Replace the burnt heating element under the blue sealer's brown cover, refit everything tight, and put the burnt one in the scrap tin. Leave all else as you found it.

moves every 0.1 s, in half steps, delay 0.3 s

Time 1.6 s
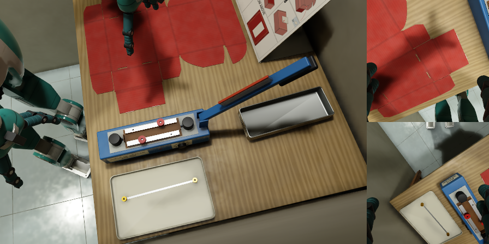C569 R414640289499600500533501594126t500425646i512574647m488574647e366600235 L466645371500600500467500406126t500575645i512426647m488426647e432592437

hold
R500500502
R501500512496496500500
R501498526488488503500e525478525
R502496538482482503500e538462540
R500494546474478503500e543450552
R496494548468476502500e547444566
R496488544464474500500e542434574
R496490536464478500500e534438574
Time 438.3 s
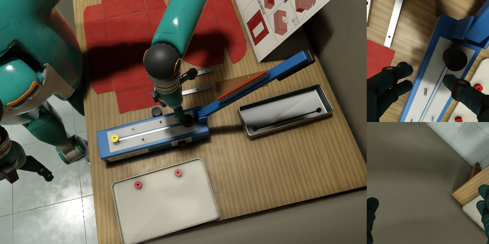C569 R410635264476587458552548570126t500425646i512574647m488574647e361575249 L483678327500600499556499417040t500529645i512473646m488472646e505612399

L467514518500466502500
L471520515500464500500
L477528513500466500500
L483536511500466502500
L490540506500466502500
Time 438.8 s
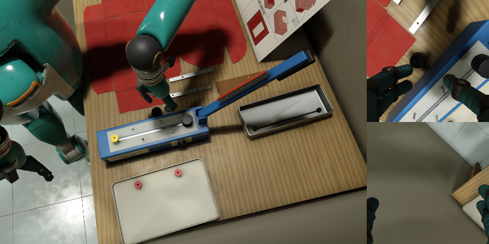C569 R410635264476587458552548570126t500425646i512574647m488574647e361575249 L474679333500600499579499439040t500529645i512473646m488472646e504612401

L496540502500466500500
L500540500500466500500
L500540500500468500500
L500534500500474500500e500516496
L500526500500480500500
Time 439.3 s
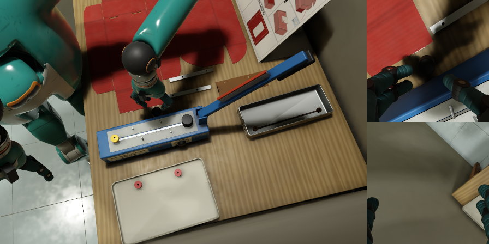C569 R410635264476587458552548570126t500425646i512574647m488574647e361575249 L470690335500600499596500471040t500529645i512473646m488472646e504619401

L502514500500488500500
hold
hold
L498510498t500498500i500501500m500502500
L498522498t500492498i500506499m500505499
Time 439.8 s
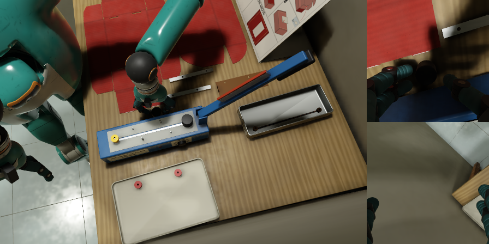C569 R410635264476587458552548570126t500425646i512574647m488574647e361575249 L470697335500600500599500489040t500529645i512473646m488472646e504622401

L500526498t500499500i500501500m500502500
L500522498t500491498i500507499m500507499
L500512500t500503501i500498501m500499501
hold
hold
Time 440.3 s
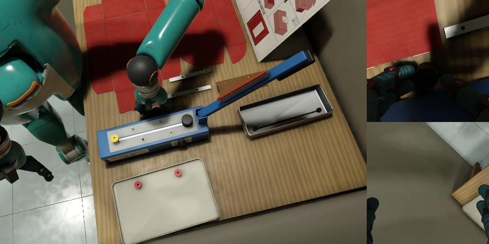C569 R410635264476587458552548570126t500425646i512574647m488574647e361575249 L470701335500600500599500489033t500525645i512475646m488475646e503626400

Lt500497500i500504500m500504500
Lt500496500
Lt500496500i500505500m500505500
Lt500496500i500505500m500505500
Lt500501500i500505500m500505500
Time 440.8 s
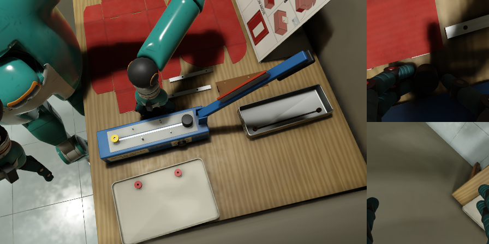C569 R410635264476587458552548570126t500425646i512574647m488574647e361575249 L470702335500600500599500489031t500525645i512476647m488477647e503626400

Lt500493498i500505498m500505498
Lt500477491i500516494m500516494
Lt500463480i500526488m500526488
Lt500461477i500529486m500529486
Li500531485m500531485
hold
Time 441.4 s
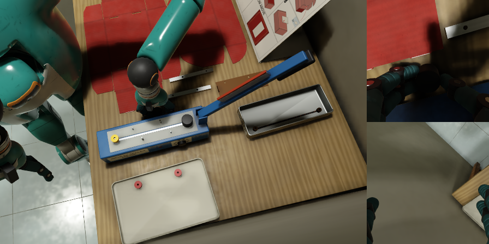C569 R410635264476587458552548570126t500425646i512574647m488574647e361575249 L470702335500600500599500489023t500521645i512481646m488481646e503626400

hold
L500482500
L500464500500502500500
L500450500500514500500
L498444500500526500500
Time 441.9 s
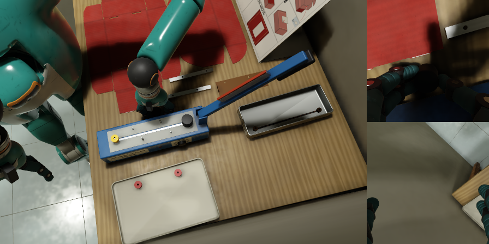C569 R410635264476587458552548570126t500425646i512574647m488574647e361575249 L470700335500600500599500489021t500519644i512481646m488481646e504625400

L500442500500534500500
L500442500500536500500
L496442498500534500500
L492444494500534500500
L483452483502536500500
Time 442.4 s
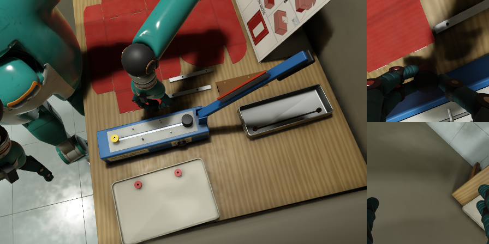C569 R410635264476587458552548570126t500425646i512574647m488574647e361575249 L470687335500600499595500470021t500519644i512481646m488481646e504618401

L473460471502536500500
L464476464500534500500e507510440
L460490460500534500500
L460498458500536500500
L458500458500536500500
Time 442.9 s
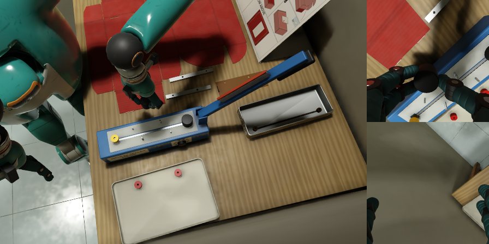C569 R410635264476587458552548570126t500425646i512574647m488574647e361575249 L465674331500600499580500440021t500519644i512481646m488481646e505613396

L458500458500534500500
L458500458500534500500
L458500458500534500500
L458500458500534500500
L462500462500532500500
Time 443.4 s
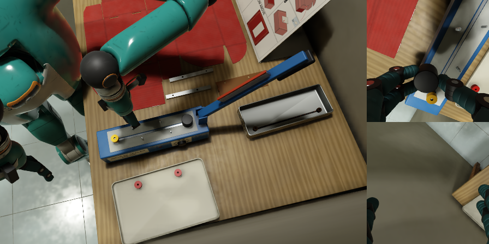C569 R410635264476587458552548570126t500425646i512574647m488574647e361575249 L454673320500600500556500417021t500519644i512481646m488481646e505619376

L466500466498530500500
L473500473498522500500
L479498481500516500500
L490500491
L498500498500502500500
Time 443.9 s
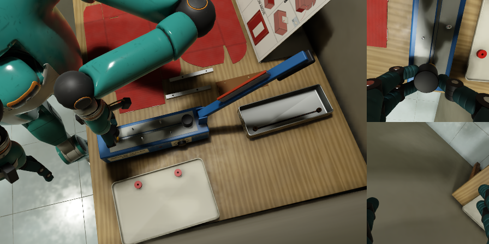C569 R410635264476587458552548570126t500425646i512574647m488574647e361575249 L443673309500600499529499404021t500519644i512481646m488481646e501623359

hold
hold
L506514502t500464479i500532484m500532484
L512526503
L510526503
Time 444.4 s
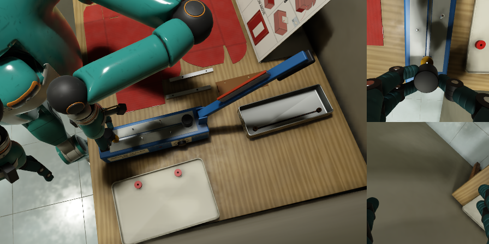C569 R410635264476587458552548570126t500425646i512574647m488574647e361575249 L441673308500600499524500403021t500519644i512481646m488481646e499624355

L504522502
L502522500
L500522500
L500514500
hold
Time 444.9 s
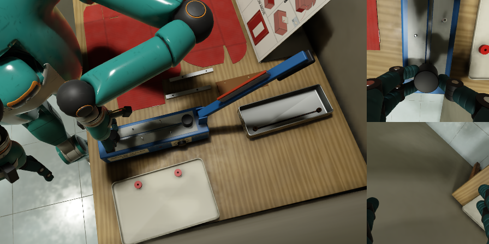C569 R410635264476587458552548570126t500425646i512574647m488574647e361575249 L443679308500600499525500403021t500519644i512481646m488481646e500626357

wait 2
L500502500
L500508500
L500510500
L500510498
L500510498
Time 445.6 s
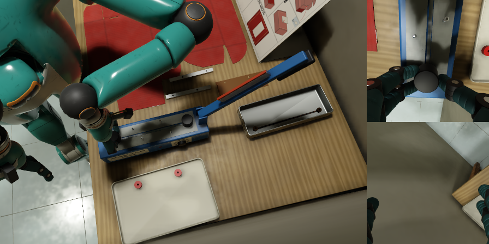C569 R410635264476587458552548570126t500425646i512574647m488574647e361575249 L443682308500600499524499403021t500519644i512481646m488481646e499628358

L500510500
L500510500
L500512500
L500516500
L502520500
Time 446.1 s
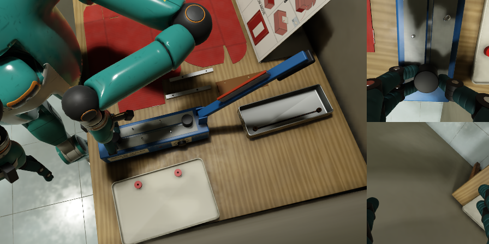C569 R410635264476587458552548570126t500425646i512574647m488574647e361575249 L443684308500600499524499403021t500519644i512481646m488481646e499630358

L502522500t500464478i500531485m500530486
L502524500
L502528500
R502500498 L502500498
L502500500
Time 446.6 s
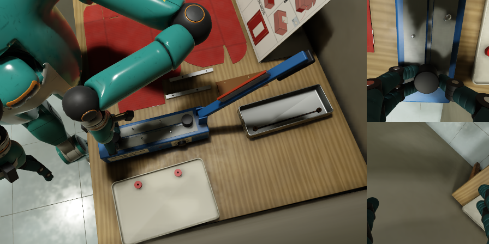C569 R410635264476587458552548570126t500425646i512574647m488574647e361575249 L443685308500600499524499403021t500519644i512481646m488482645e499630358

hold
hold
hold
hold
L500500500
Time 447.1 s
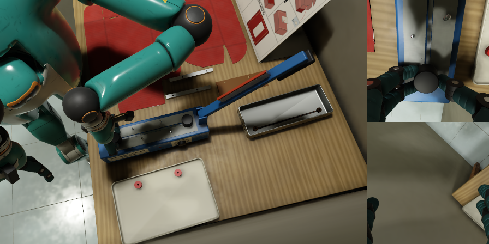C569 R410635264476587458552548570126t500425646i512574647m488574647e361575249 L443684308500600500524500403021t500519644i512481646m488481646e499630358

L500498500
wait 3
R500502500 Lt500480491i500517494m500516494
Lt500499500i500501500m500501500
L500500500t500501500i500499500m500499500
Lt500502500i500498500m500498500
Lt500503500i500497500m500497500
Li500497500m500497500
Li500497500
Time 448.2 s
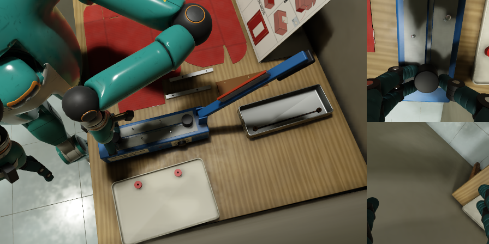C569 R410636264476587458552548570126t500425646i512574647m488574647e361575249 L443684308500600500524500403025t500521645i512479646m488480646e499630358

hold
L500500500t500502500i500498500m500498500
L500490500t500503500i500498500m500497500
L500480502t500503501
L500474502
L500474500
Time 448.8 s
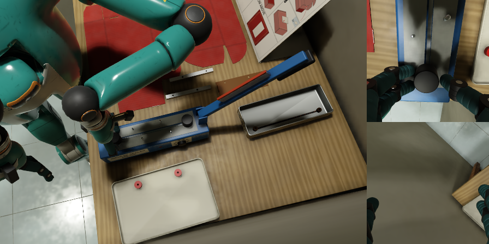C569 R410636264476587458552548570126t500425646i512574647m488574647e361575249 L443684308500600499524499403032t500525645i512475646m488476646e499630358

L500482500
hold
hold
hold
Lt500504501i500496501m500496501
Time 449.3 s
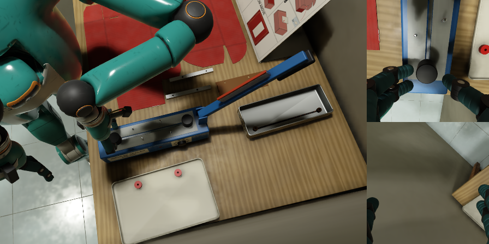C569 R410636264476587458552548570126t500425646i512574647m488574647e361575249 L443678308500600499525499403037t500528646i512473647m488473646e500627357

Lt500523503i500476503m500477503
Lt500552496i500451497m500450497
Lt500561484i500436484m500440487
Lt500549478i500450480m500448479
Lt500527483i500470483
Lt500512491i500487491
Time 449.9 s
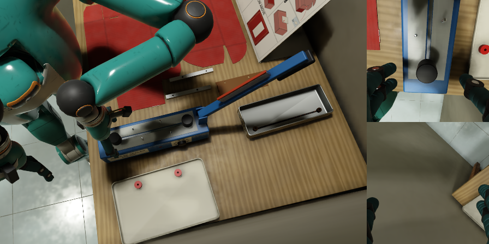C569 R410636264476587458552548570126t500425646i512574647m488574647e361575249 L443678308500600499525499403107t500564647i512439648m488439648e500627357

Lt500508493m500495496
Lt500506494
Lt500500499i500501501m500502501
L508500508500492500500t500490508i500511507m500512507
L521500519500482500500t500488510i500513508m500513508
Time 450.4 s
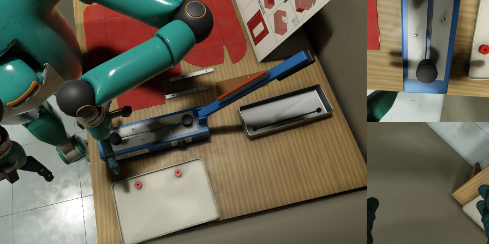C569 R410636264476587458552548570126t500425646i512574647m488574647e361575249 L443678308500600499525499403126t500601627i512398629m488399630e500627357

L530498531500472500500t500488510i500512507m500512508
L534496536500468500500t500489508i500510506m500512508
L536498538500466500500t500488508i500513509m500512508
L538498536500464500500t500488508i500512508m500512507
L538498536500464500500t500490506i500512506m500512504
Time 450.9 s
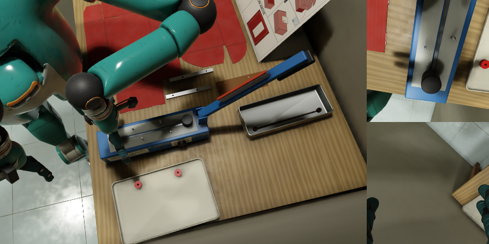C569 R410636264476587458552548570126t500425646i512574647m488574647e361575249 L448678313500600499539499408126t500590636i512411637m488413638e502626363

L538496538500466500500t500490503i500514503m500511502
L538496538502466500500t500491502m500507501
L538498538502464500500t500494500m500503500
L538498536500464500500i500501500
L538498536500466500500t500499502i500505502m500506502
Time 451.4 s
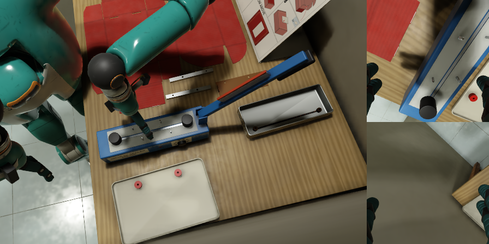C569 R410636264476587458552548570126t500425646i512574647m488574647e361575249 L458677323500600499567499425125t500573646i512431646m488432647e505622380

L538498536500466500500t500500499i500499500m500501500
L538498538500466500500t500495501i500504501m500505501
L538498536500466500500t500486503i500510502m500510502
L538498536500464500500t500501499i500498499m500497499
L540500534500464500500
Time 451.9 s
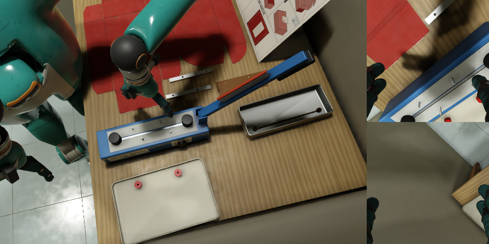C569 R410636264476587458552548570126t500425646i512574647m488574647e361575249 L469677333500600500587500452116t500568646i512435647m488436647e505615397

L540500534500466500500
L540502534500466500500
L540502534500464500500i500499500
L542502534500466500500
L544502532500466500500
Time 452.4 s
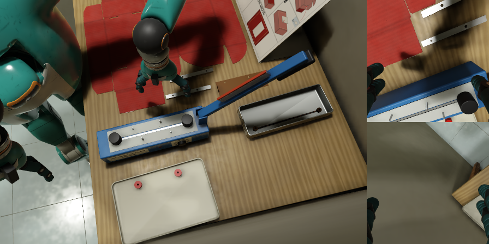C569 R410636264476587458552548570126t500425646i512574647m488574647e361575249 L479676342500600500598500483116t500567645i512434647m488434647e501605412

L543502528498464500500
L545502526498466500500
L551504523500476500500
L559506523500488500500
L573508522500496500500
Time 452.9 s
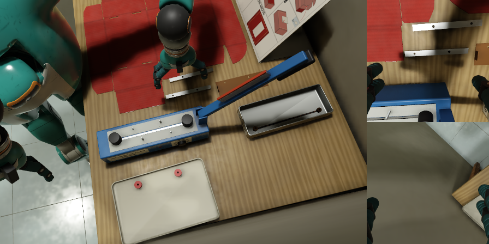C569 R410636264476587458552548570126t500425646i512574647m488574647e361575249 L491677351500600499599500516117t500568645i512433647m488434647e495594421

L589510522
L599510519
L601512519
L599516519
L595520519
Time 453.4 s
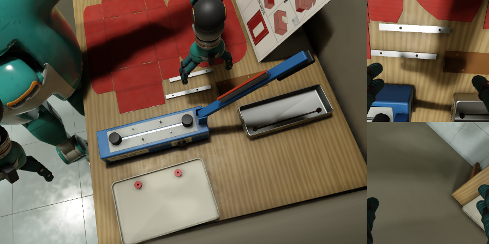C569 R410636264476587458552548570126t500425646i512574647m488574647e361575249 L514679357500600499597500524117t500568645i512433647m488434646e493591423

L577530514
L559544509
L534550506e513532481
L516550503
L504540500
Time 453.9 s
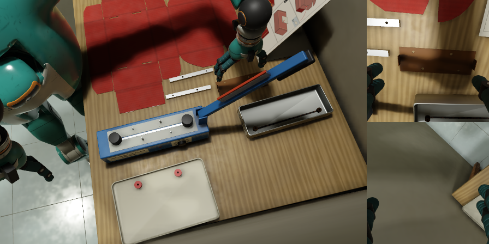C569 R410636264476587458552548570126t500425646i512574647m488574647e361575249 L535685361499600499597501524117t500568645i512433647m488434646e496599420

L500526500
L498516500
L500508500
hold
L500500500
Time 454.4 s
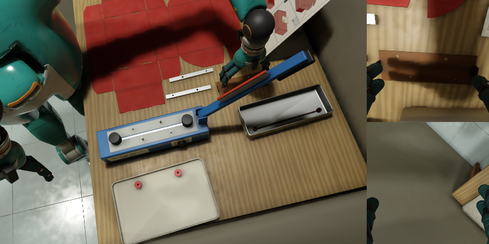C569 R410635264476587458552548570126t500425646i512574647m488574647e361575249 L538696362500600500597500524117t500568645i512433647m488434646e499606417

hold
L500502498
L498508498
L498510496
L498510498
L500510498
L500512500
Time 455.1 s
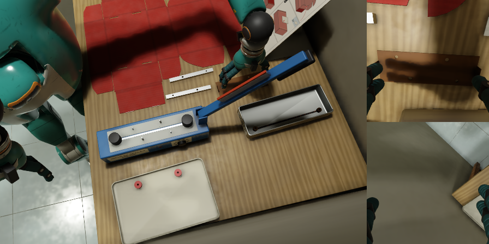C569 R410636264476587458552548570126t500425646i512574647m488574647e361575249 L538697361500600500597500524117t500568645i512433647m488434646e499607417

L500512500
L500512500
L500512500
L500512500
L500512500
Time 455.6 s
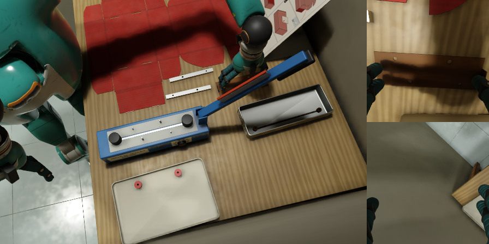C569 R410636264476587458552548570126t500425646i512574647m488574647e361576249 L538700361500600500597500524117t500568645i512433647m488434646e500609416

L500512500
L500510500
L500510500
L500500500t500506500i500494500m500494500
Lt500509499i500489499m500490499
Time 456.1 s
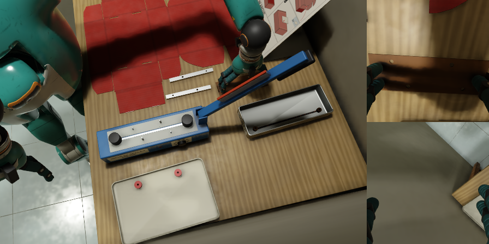C569 R410636264476587458552548570126t500425646i512574647m488574647e361576249 L538704361500600500597500524117t500568645i512433647m488434646e500611416

Lt500508499i500490498
Li500494499m500496499
Lt500507498i500494498m500496499
Lt500508497i500494497m500495498
Lt500509496i500493497
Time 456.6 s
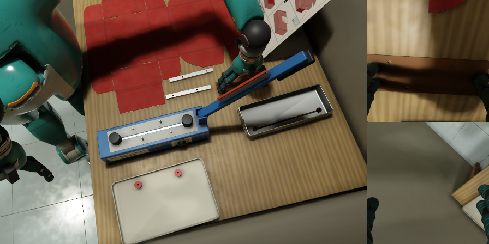C569 R410636264476587458552548570126t500425646i512574647m488574647e361576249 L538704361500600500597500524126t500572646i512427647m488427647e500611416

Lt500510495i500492496m500494497
Lm500493497
Lt500511495i500491496
Lt500512494i500490495m500492496
Lt500513494m500491496
Li500489495
Lt500513494i500488495m500490496
Li500487494m500489495
L498498500
L498492500t500512494i500486493m500488495
L500486500
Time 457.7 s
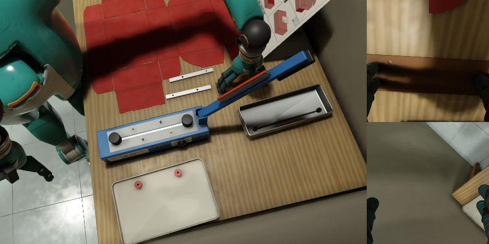C569 R410636264476587458552548570126t500425646i512574647m488574647e361575249 L538704361500600499597500524126t500572646i512427647m488427647e500611416

L500480500i500486493m500488494
L500474500
L500464500t500513495i500487494m500489495
L500450500m500489495
L500432500m500489495
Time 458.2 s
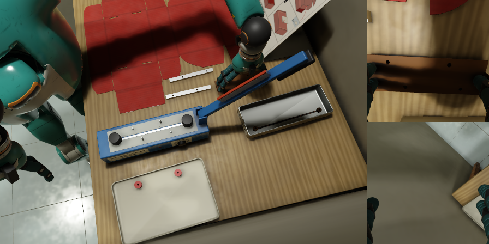C569 R410636264476587458552548570126t500425646i512574647m488574647e361576249 L538700361500600499597500524126t500570646i512425646m488425646e500609416

L492420496i500488494
L476420493
L453438486
L431466479
L419488474
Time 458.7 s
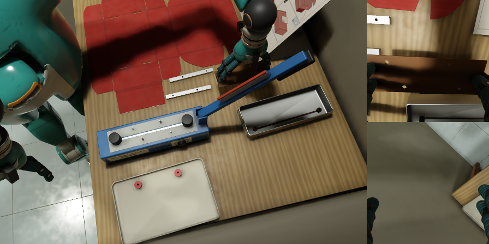C569 R410636264476587458552548570126t500425646i512574647m488574647e361575249 L536682360501600499597500524126t500569647i512424646m488424646e497598420

L415496474
L415500474
L415502474
L413502472
L413500472
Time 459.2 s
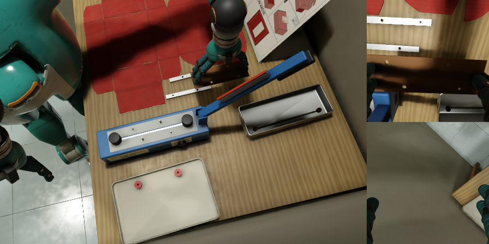C569 R410636264476587458552548570126t500425646i512574647m488574647e361576249 L517677355501600500597499524126t500569647i512424646m488424646e494593422

L415500472
L413500472502500502500t500515494
L413502474
L415502472m500491495
L420500464e527548447
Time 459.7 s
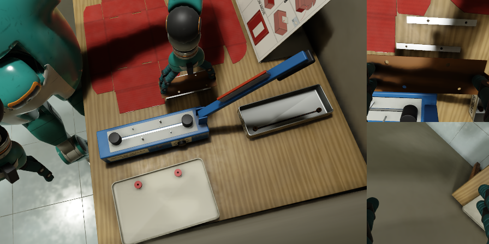C569 R410636264476587458552548570126t500425646i512574647m488574647e361576249 L493677348501600500597499524126t500569647i512424646m488424646e496595420

L429500449
L451500432
L474502419t500515494
L490500416
L496500420
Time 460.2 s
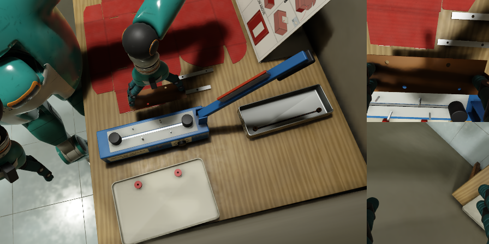C569 R410636264476587458552548570126t500425646i512574647m488574647e361575249 L471677335500600500597500524126t500569647i512424646m488424645e504613401

L501502430
L501504442t500516493
L500508458
L501514474
L501514488
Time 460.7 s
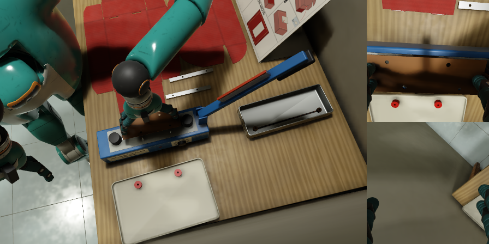C569 R410636264476587458552548570126t500425646i512574647m488574647e361575249 L469677315500600501597500524126t500569647i512424646m488424645e505623380

Lt500517493
hold
Lt500517492
Li500487493
L500500502t500517492
L500500508t500517492m500489496
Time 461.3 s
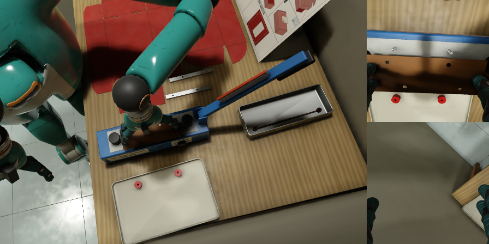C569 R410636264476587458552548570126t500425646i512574647m488574647e361575249 L469680311500600500597500524126t500570647i512425646m488425645e505625377

L501502512498500500500t500517492
L501502512m500489495
L499502512i500486493
L499502510
L500502508m500488494
L500504504i500485493
